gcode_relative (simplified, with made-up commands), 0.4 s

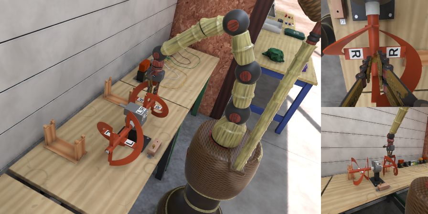R 502 -137 223, 0 -1 -100, 98 -21 0, 12. Base. Camera 365 1053 1059, 5 -80 -60, -96 -20 19

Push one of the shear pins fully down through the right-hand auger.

G91 G1 X0.1 Y0.7 Z-14.2 A0.0 B0.0 C0.0 S0.0
